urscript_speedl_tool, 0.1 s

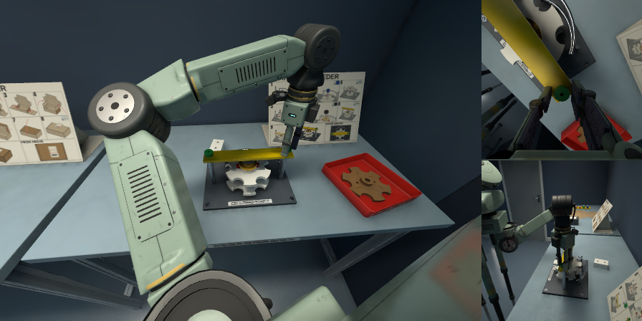R 141 300 377, 0 100 0, 52 0 86, 35. Base. Head -25 43. Camera 461, 0 69 73, 100 0 0

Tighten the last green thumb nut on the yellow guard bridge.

speedl(in_tool([0.000, 0.000, 0.000, 0.00, 0.02, -1.70]), a=5)
rq_move(182)
set_base([0.000, 0.000, 0.00])
set_head([0.00, 0.00])
